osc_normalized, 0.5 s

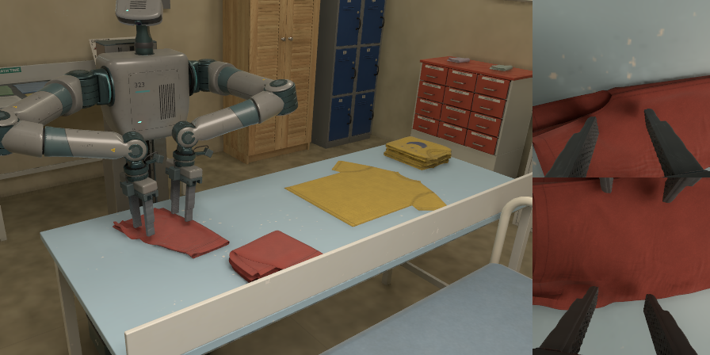R 490 -219 45, -1 5 -100, 99 17 0, 60. L 467 -82 44, 2 -10 -100, 99 16 0, 60. Base. Camera 1773 -709 779, -74 54 -39, 58 81 3

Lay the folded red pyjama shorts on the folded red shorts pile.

[-0.003, 0.007, -0.035, 0.000, 0.000, 0.000, 0.07, 0.001, 0.002, -0.034, -0.006, 0.007, 0.001, 0.06, 0.000, 0.000, 0.000]
